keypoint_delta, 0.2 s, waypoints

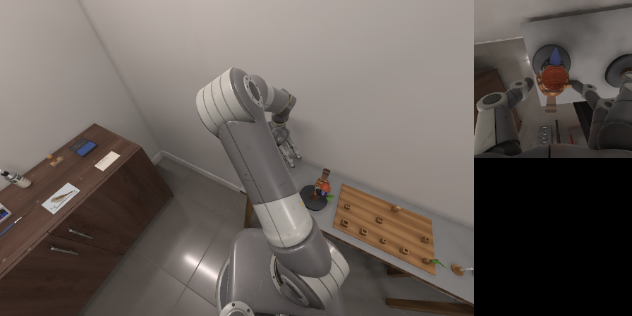R 175 714 550, 3 100 -2, 79 -4 -62, 75, tips 0 -50 176, 30 123 158, 0 48 178, -30 122 160. Base. Camera 1719, 0 82 58, 100 0 0

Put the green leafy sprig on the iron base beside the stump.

R502474498515499483480501514t500512500i500502498m500488500r500503497
